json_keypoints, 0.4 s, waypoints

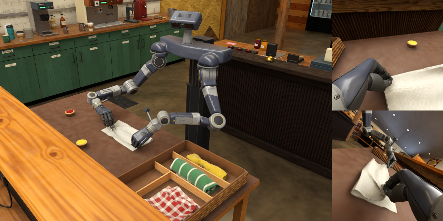R 515 -206 32, 4 51 -86, 7 86 51, 0, tips 14 48 121, 22 52 125, 3 55 126, -13 48 122, -28 50 109. L 555 72 38, 2 -57 -82, -100 -5 1, 0, tips 14 -43 124, 21 -49 125, 2 -48 126, -13 -47 121, -27 -49 109. Base. Camera 1449 1241 964, -63 -64 -44, -71 70 0
{"right": {"points": [510.8, -266.8, 134.8, 514.5, -214.1, 26.6, 515.9, -197.0, 36.8], "thumb": [14.4, 48.4, 121.0], "index": [22.1, 52.4, 125.0], "middle": [3.1, 54.9, 125.5], "ring": [-12.6, 48.4, 121.5], "little": [-27.7, 50.0, 109.3]}, "left": {"points": [551.9, 140.5, 136.4, 544.6, 71.3, 38.1, 564.6, 72.2, 38.0], "thumb": [13.8, -42.7, 123.7], "index": [20.5, -48.6, 125.0], "middle": [2.0, -47.5, 125.8], "ring": [-12.8, -46.9, 121.2], "little": [-27.1, -49.3, 109.1]}, "base": [0.0, 0.0, 0.000]}

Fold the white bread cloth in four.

{"right": {"points": [529.8, -265.6, 130.9, 534.1, -214.3, 22.0, 535.3, -197.1, 32.0], "thumb": [18.2, 65.5, 112.2], "index": [19.5, 39.4, 118.9], "middle": [4.3, 45.7, 121.0], "ring": [-12.6, 48.3, 121.5]}, "left": {"points": [572.1, 139.1, 130.2, 564.7, 71.4, 30.9, 584.9, 72.3, 30.9], "thumb": [18.8, -69.6, 110.7], "index": [19.3, -31.8, 116.8], "middle": [4.6, -38.9, 121.3], "ring": [-12.7, -46.8, 121.1], "little": [-27.1, -49.2, 109.1]}, "base": [0.0, -0.3, 0.000]}
